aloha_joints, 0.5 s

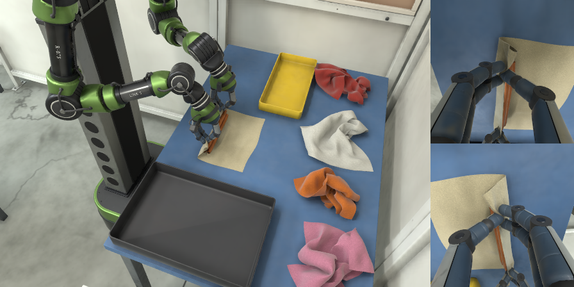R joints -24 -21 128 -16 -70 -156, 369 -124 53, -1 0 -100, -100 0 1, 0, tips 0 -7 145, 12 3 147, -12 3 147. L joints -40 -15 122 -25 -76 -141, 364 40 49, -1 0 -100, 100 0 -1, 0, tips 0 6 145, 12 -4 147, -12 -5 147. Torso joints 638. Base. Camera 672 -813 892, -24 61 -75, 93 37 0
[-0.702, -0.256, 2.129, -0.437, -1.330, -2.456, 0.00, 0.000, 0.006, 0.145, 0.012, -0.004, 0.147, -0.012, -0.005, 0.147, -0.416, -0.370, 2.229, -0.277, -1.220, -2.715, 0.00, 0.000, -0.007, 0.145, 0.012, 0.003, 0.147, -0.012, 0.003, 0.147, 0.638, 0.000, 0.000, 0.000]

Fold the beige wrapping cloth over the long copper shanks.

[-0.679, -0.231, 2.105, -0.425, -1.320, -2.476, 0.00, 0.000, -0.017, 0.133, 0.012, 0.013, 0.138, -0.012, 0.014, 0.138, -0.393, -0.337, 2.197, -0.263, -1.215, -2.737, 0.00, 0.000, 0.016, 0.132, 0.012, -0.014, 0.137, -0.012, -0.015, 0.137, 0.638, 0.000, 0.000, 0.000]
